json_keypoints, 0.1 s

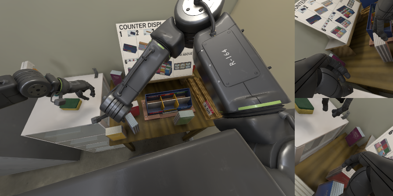R 347 44 147, -14 -1 -99, 99 2 -14, 67, tips 12 -1 104, 20 79 105, 6 79 105, -8 33 55, -18 33 50. L 462 181 179, 0 0 -100, -64 77 0, 13, tips 13 -27 105, 20 -52 106, 5 -52 105, -8 -34 55, -18 -32 50. Base. Head -15 57. Camera 121 -16 592, 53 -14 -84, -26 -97 0
{"right": {"points": [363.9, 44.5, 265.7, 304.0, 42.6, 152.9, 390.6, 44.5, 140.8], "thumb": [12.2, -0.9, 104.2], "index": [20.0, 79.2, 105.4], "middle": [5.5, 79.0, 105.3], "ring": [-8.2, 33.3, 55.1], "little": [-17.7, 32.8, 49.7]}, "left": {"points": [462.2, 180.9, 298.6, 451.2, 193.3, 178.6, 472.1, 168.1, 178.5], "thumb": [12.6, -26.6, 104.9], "index": [20.3, -52.2, 105.7], "middle": [5.3, -51.8, 104.8], "ring": [-8.1, -33.7, 55.2], "little": [-18.0, -32.3, 49.9]}, "base": [0.0, 0.0, 0.000], "head": [-0.264, 0.993]}

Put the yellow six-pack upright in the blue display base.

{"right": {"points": [334.9, 82.8, 250.2, 272.0, 85.8, 139.2, 357.7, 81.7, 124.6], "thumb": [12.2, -0.8, 104.3], "index": [19.9, 79.6, 105.3], "middle": [5.5, 79.2, 105.4], "ring": [-8.3, 33.4, 54.6], "little": [-17.5, 32.9, 49.8]}, "left": {"points": [462.3, 180.7, 298.8, 451.3, 193.1, 178.8, 472.3, 167.9, 178.7], "thumb": [12.7, -26.0, 104.8], "middle": [4.4, -51.9, 104.8], "ring": [-8.1, -33.7, 55.3], "little": [-17.5, -32.5, 49.2]}, "base": [0.0, 0.1, 0.001], "head": [-0.262, 0.992]}
